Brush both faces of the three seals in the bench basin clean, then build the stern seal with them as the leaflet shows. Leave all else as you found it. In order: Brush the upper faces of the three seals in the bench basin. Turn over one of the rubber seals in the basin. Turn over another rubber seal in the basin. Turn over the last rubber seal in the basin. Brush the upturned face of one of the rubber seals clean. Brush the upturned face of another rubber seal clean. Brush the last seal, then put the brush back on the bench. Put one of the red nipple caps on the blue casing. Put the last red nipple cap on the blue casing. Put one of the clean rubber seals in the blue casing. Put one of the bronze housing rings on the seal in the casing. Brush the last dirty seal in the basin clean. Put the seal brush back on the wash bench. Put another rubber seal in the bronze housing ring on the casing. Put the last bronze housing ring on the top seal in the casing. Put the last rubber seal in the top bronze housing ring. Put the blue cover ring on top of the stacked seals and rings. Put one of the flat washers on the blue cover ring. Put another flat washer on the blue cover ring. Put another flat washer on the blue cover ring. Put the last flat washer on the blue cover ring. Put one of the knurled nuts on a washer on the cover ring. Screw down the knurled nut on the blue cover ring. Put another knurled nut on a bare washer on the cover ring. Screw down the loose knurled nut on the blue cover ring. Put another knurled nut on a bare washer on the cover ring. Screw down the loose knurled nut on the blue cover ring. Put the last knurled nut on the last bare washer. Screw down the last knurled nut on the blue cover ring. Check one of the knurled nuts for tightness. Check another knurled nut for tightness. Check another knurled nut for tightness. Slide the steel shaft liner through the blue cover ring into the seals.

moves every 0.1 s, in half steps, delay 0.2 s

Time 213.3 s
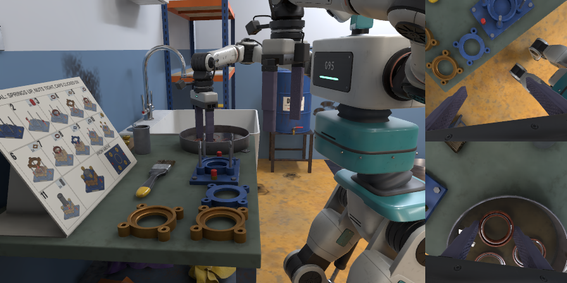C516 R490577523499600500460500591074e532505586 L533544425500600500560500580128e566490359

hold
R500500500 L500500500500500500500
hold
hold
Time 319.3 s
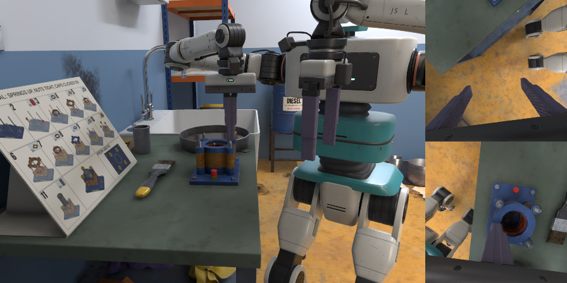C516 R509562469499600500401499511000e470507531 L550553407500600500560500580106e621498388

R492500549
R509500552
R515500544
R531500529
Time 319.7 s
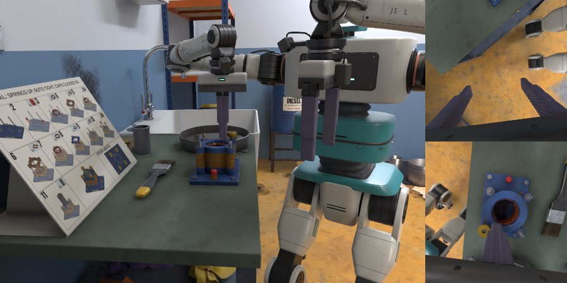C516 R505562476499600499401499511000e470509540 L550553407500600500560500580106e621498388

R544500511
R550500494e498480469
R544500482e498480460
R526498469
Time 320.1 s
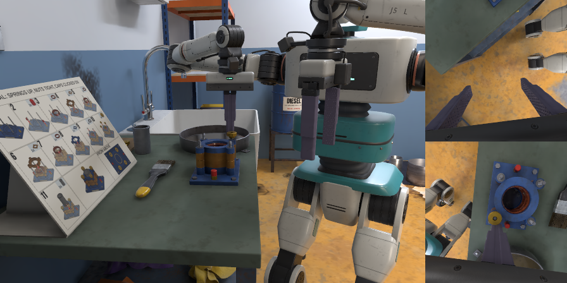C516 R510562482499600500401499511000e471509543 L550552407500600500560500580106e621498388

R511498454
R494498445
R484498452
R468500470
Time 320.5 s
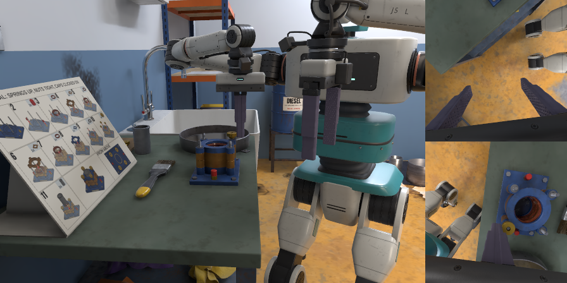C516 R516562475500600501401500511000e470506534 L550552407500600500560500580106e621498389

R454498486
R446498508
R454498519
R474500533
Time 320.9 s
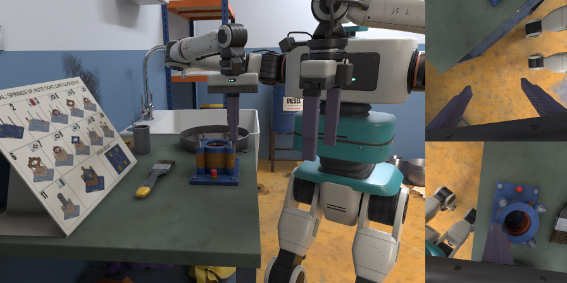C516 R510562469500600500401500511000e470507531 L550553407500600500560500580106e622498388

R492500547503498500500
R508500551
R515500544
R528498529
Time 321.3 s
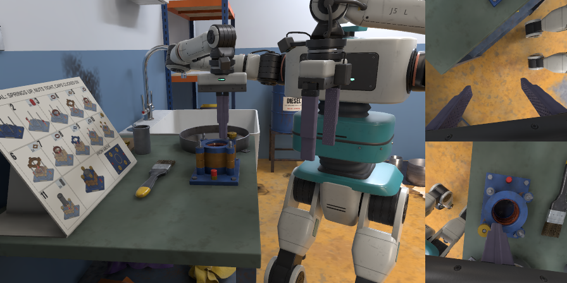C516 R504562476500600499401500511000e470509541 L550553407500600500560500580106e621498388

R545498512
R551498492
R546500484
R526500469e499484456
